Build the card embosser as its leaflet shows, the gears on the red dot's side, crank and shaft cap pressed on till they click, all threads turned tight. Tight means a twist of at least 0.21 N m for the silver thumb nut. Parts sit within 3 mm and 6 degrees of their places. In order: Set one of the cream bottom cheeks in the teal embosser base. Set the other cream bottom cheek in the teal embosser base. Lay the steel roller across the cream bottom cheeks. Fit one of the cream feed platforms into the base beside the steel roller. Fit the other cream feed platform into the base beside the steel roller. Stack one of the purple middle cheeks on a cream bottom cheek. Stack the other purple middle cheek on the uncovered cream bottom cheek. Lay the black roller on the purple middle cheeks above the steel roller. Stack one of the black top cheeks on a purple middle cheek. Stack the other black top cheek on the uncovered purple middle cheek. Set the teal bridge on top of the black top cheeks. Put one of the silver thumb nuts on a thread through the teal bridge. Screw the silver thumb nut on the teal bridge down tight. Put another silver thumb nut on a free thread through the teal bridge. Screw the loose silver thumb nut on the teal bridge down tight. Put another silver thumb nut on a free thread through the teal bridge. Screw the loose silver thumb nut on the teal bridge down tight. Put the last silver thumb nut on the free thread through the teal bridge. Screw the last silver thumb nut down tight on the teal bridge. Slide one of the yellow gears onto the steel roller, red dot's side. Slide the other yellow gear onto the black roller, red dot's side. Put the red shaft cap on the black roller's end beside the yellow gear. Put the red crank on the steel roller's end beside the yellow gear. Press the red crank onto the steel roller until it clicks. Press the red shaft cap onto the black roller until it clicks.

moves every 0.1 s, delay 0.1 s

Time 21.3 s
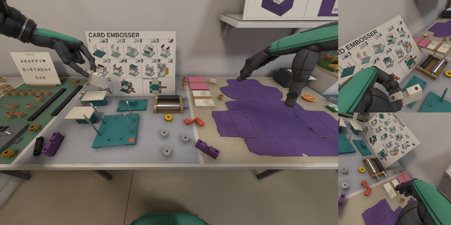C546 R555536307500600500453500588096t515488623i521606624m504606625r487607622l472604602e624525236 L432541341531594484455500411010t515466624i524442626m507441625r490457556l478458551e387550265 E500532

L523497490500520500500
L523499490499520500500
L524499490500520500500e511497512
L523500490500520500500e506493509
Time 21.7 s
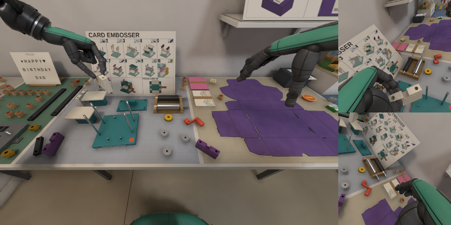C546 R555536307500600500453500588096t515488623i521606624m504606625r487607622l472604602e624525236 L441540337525594475431499428010t515466624i524442626m507441625r490457556l478458551e392550271 E500532

L522501489500520500500t505473489e504491507
L522503488500520500500e504492506
L522504488500520499500e507495507
L522506487500520499500e508497508
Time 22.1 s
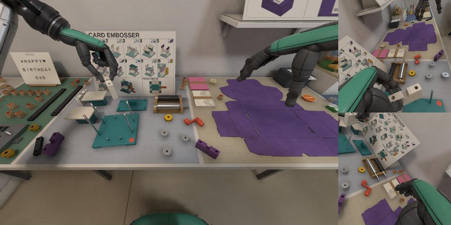C546 R555536307500600500453500588096t515488623i521606624m504606625r487607622l472604602e624525236 L449541332517594470415499448010t516467624i524442626m507441625r490457556l478458551e395547275 E500532

L522508487500520500500e507496507
L521509487500519500500e507496507
L520509487500518500500e506496506
L515507490500514500500e505497505
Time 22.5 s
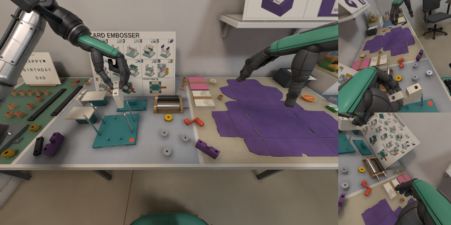C546 R555536307500600500453500588096t515488623i521606624m504606625r487607622l472604602e624525236 L459545326507594466403499477010t517467624i524441626m507441625r490457556l478458551e398546278 E500532

L508503495e502498502
L502500499
hold
hold
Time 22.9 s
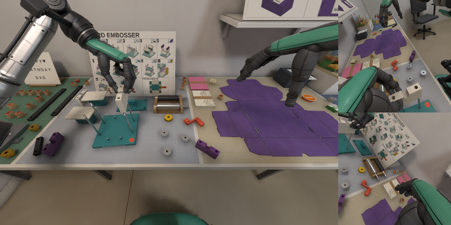C546 R555536307500600500453500588096t515488623i521606624m504606625r487607622l472604602e624525236 L462547324503594466401499486010t517467624i524441626m507441625r490457556l478458551e399544279 E500532

L501500499499502500500
L502501499498506500500e503497503
L503503499498506500500
L501503499e499496500
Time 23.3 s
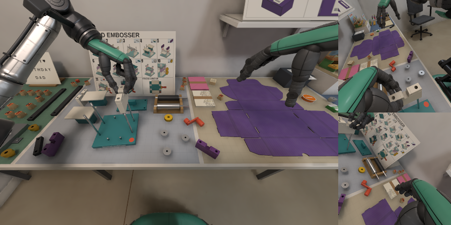C546 R555536307500600500453500588096t515488623i521606624m504606625r487607622l472604602e624525236 L462547324502593464400498491010t517467624i524441626m507441625r490457556l478458551e400544280 E500532

L500503499500501500500e497496498
L499503500
L500504500
L500505500t502473489i497515494m499512494
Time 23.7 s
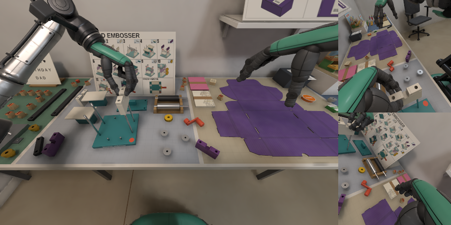C546 R555536307500600500453500588096t515488623i521606624m504606625r487607622l472604602e624525236 L462549324501593464400498493010t517467624i524441626m507441625r490457556l478458551e400543280 E500532

L500505500
L500505500
L500504499
L500505499
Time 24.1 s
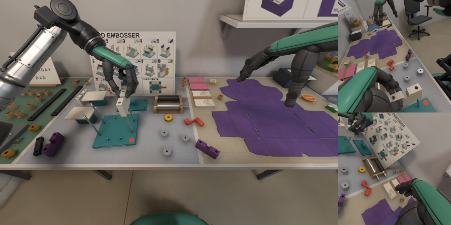C546 R555536307500600500453500588096t515488623i521606624m504606625r487607622l472604602e624525236 L462551324501593464400498493010t516467624i525442626m507441625r490457556l478458551e399544279 E500532

L500505500
L500499500
hold
hold
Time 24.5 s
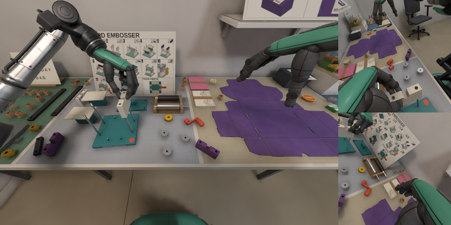C546 R555536307500600500453500588096t515488623i521606624m504606625r487607622l472604602e624525236 L462552324501593464400498493010t516467624i525442626m507441625r490457556l478458551e399545279 E500532

hold
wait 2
L500511499
L500521499
L499528499500499500500
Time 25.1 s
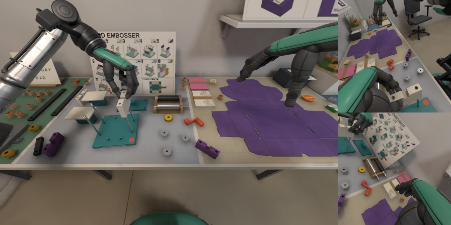C546 R555536307500600500453500588096t515488623i521606624m504606625r487607622l472604602e624525236 L462553324501593464400498493010t516467624i525442626m507441625r490457556l478458551e399545279 E500532

L499527500501498501500
L500528500
L500527499
L500528499500499500500
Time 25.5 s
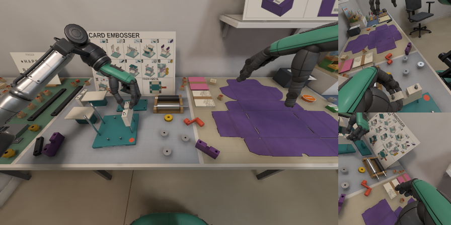C546 R555536307500600500453500588096t515488623i521606624m504606625r487607622l472604602e624525236 L462563324501594465400498491010t516467624i525442626m507441625r490457556l478458551e397550276 E500532

L500526499
L500520500500499501500
L500512500
L500506500
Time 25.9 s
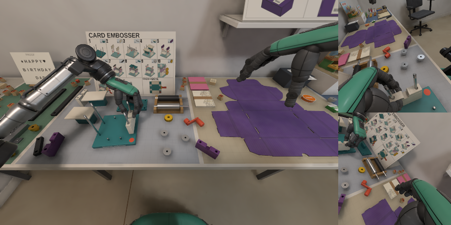C546 R555536307500600500453500588096t515488623i521606624m504606625r487607622l472604602e624525236 L462575324501593464401497490010t516467624i525442626m507441625r490457556l478458551e396554273 E500532

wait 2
Lt502486495i498508497m499507497
Lt500501500i500501500m500501500
Li500499500m500499500
Lt500501500i500498500m500498500
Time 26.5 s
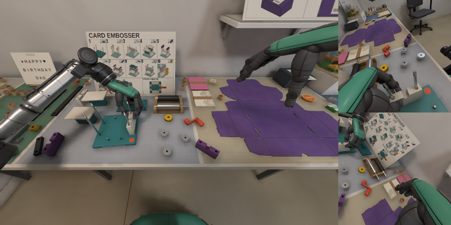C546 R555536307500600500453500588096t515488623i521606624m504606625r487607622l472604602e624525236 L462577324501594465401497490012t516468624i525441626m507441625r490457556l478458551e396555273 E500532

Lt500501500i500498500m500498500
Lt500502500i500497500m500497500
Lt500505500i500494500m500495500r500501504l500501503
Lt499504500i499495500
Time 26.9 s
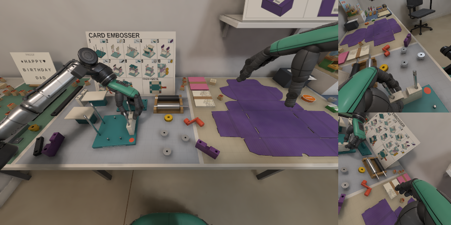C546 R555536307500600500453500588096t515488623i521606624m504606625r487607622l472604602e624525236 L462577324500594465401497490016t516470624i525439626m507438625r490457556l478458551e396555273 E500532

Lt499502500r500502507l501502506
Lm499499500l500501504
L500491500r500499503l500500503
L500477500r500500502l500500502
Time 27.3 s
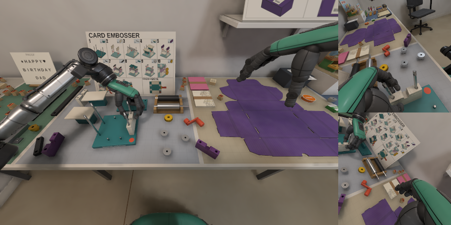C546 R555536307500600500453500588096t515488623i521606624m504606625r487607622l472604602e624525236 L462577324500594465401497490025t515473624i524434626m507434625r490459562l478460556e396555273 E500532

L500462500r500500502e500484507
L500452500e502479510
L500451500l501500501
L501458499r500501501
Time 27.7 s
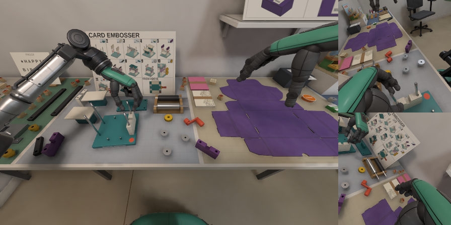C546 R555536307500600500453500588096t515488623i521606624m504606625r487607622l472604602e624525236 L462566324500594465401497490025t515473624i524434626m506434625r490459565l478460558e397549276 E500532

L500472499
L500487500l500501501
hold
hold
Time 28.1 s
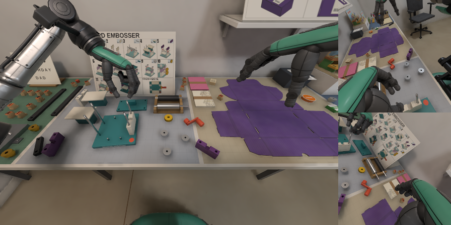C546 R555536307500600500453500588096t515488623i521606624m504606625r487607622l472604602e624525236 L462551324500594465401497490025t515473624i524434626m506434625r490460566l479461559e399544279 E500532

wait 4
L500500500
hold
hold
Lt500501500i500498500
Lt500509502i499488502m499508494
Lt500523502i497474502m499521476
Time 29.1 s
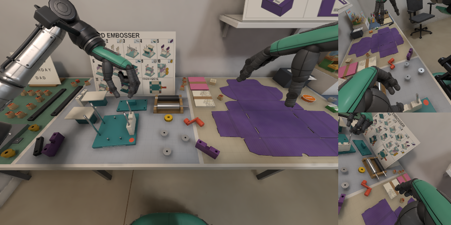C546 R555536307500600500453500588096t515488623i521606624m504606625r487607622l472604602e624525236 L462551324500594465401497490025t515474624i524433626m506434625r490460566l478461560e399544279 E500532

Lt500533500i493467499m500522460
Lt500530497i492474496m501513460
Li494486496m501502478
Lm501501491
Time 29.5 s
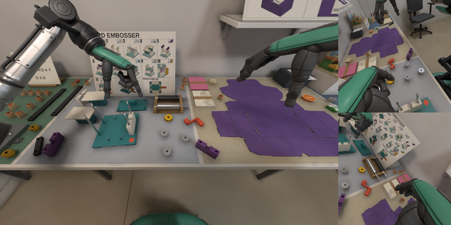C546 R555536307500600500453500588096t515488623i521606624m504606625r487607622l472604602e624525236 L462551324500594465401497490066t515508624i516397625m506457582r490460566l478461560e399544279 E500532

Lm500500495
hold
L494499503500497500500t500496501i500505501m500499497
L483497510500491499500
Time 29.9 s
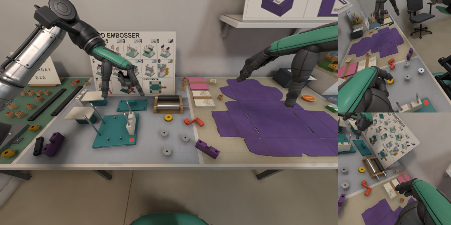C546 R555536307500600500453500588096t515488623i521606624m504606625r487607622l472604602e624525236 L462551324500594465401497490071t515512623i515395624m506457575r490460566l478461560e399544279 E500532

L473497515500486499500t500496501i500503501
L467498518500483499500
L464500518499482499500t500499500
L464501518499481499500i500501500
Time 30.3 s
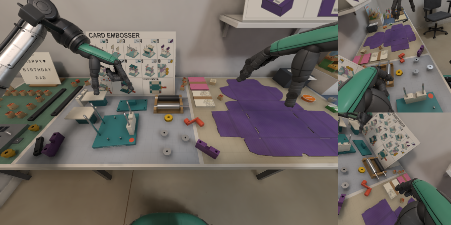C546 R555536307500600500453500588096t515488623i521606624m504606625r487607622l472604602e624525236 L451550331509593465405498470065t515508624i515399625m506456574r490460566l478461560e394544275 E500532

L464504517500481500500
L464506515500482500500e484496484
L464508514500482499500
L464508513500482499500
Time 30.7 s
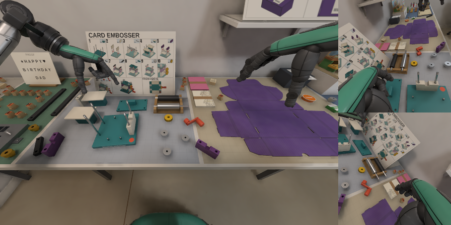C546 R555536307500600500453500588096t515488623i521606624m504606625r487607622l472604602e624525236 L437552338519593468416499445064t515507624i515400625m506456574r490460566l478461560e388543269 E500532

L464509512500481499500
L465510512500481499500
L465511512500481499500
L465512512499482500500
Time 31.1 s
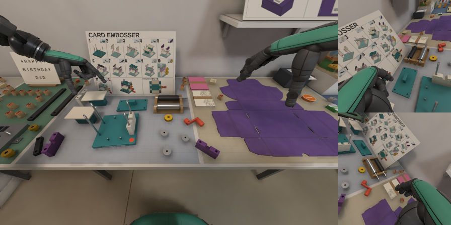C546 R555536307500600500453500588096t515488623i521606624m504606625r487607622l472604602e624525236 L422556343529592475434500425064t515507624i515400625m506456574r490460566l478461560e383543263 E500532

L465512512499482500500
L466513512500482499500
L466513513500481499500
L466513514500481499500
